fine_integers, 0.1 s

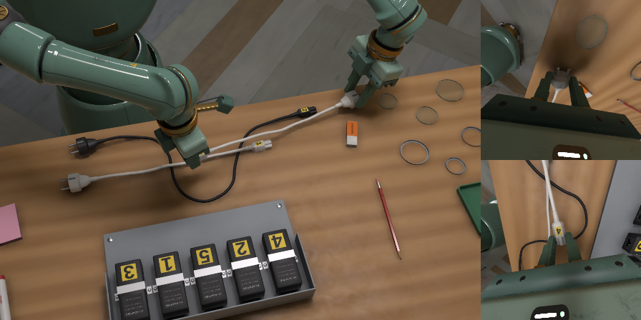R 599 44 877, -1 12 -99, 99 12 1, 20. L 566 436 837, 2 -26 -96, 100 6 1, 34. Camera 1150 -121 1768, -48 24 -84, 41 91 2
59878,4415,87667,-20227,-22877,-1272,2039,56581,43645,83676,20091,21326,-2593,3400

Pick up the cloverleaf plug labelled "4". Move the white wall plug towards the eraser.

59837,4643,87664,-20339,-22971,-1121,0,56490,43815,82819,20065,21363,-2585,4900
